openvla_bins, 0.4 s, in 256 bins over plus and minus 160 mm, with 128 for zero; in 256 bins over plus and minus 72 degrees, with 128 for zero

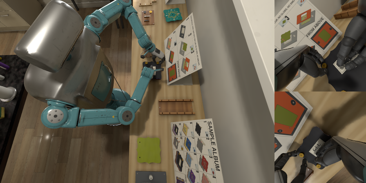R 109 -181 937, 17 -74 65, 0 66 75, 5, tips 15 37 124, 21 57 125, 4 57 125. L 161 -234 959, 6 31 95, -98 -15 12, 26, tips 15 -26 125, 23 -67 125, 7 -67 126. Base. Camera 1718, -6 -32 -95

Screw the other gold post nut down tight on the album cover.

128 128 128 128 128 128 36 128 128 128 128 128 128 128 128 128 128 130 133 128 128 128 69 128 128 128 128 128 128 128 128 128 128 128 128
